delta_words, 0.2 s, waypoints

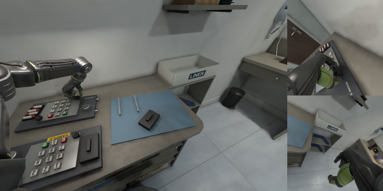R 436 233 172, 0 100 -1, 18 1 98, 28, tips 15 17 124, 15 77 125, 6 43 74, -10 40 66, -21 39 60. L -401 418 474, 0 100 0, 97 0 25, 21, tips 15 -28 124, 23 -63 125, 7 -64 125, -10 -42 56, -22 -42 51. Base. Head 10 41. Camera 468, 0 65 76, 100 0 0

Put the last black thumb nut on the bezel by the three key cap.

R right 0 open 1t500500500m500500500r500500500l500500500 L down 2 close 15t501488497i499506498m500506498r500500500l500500500
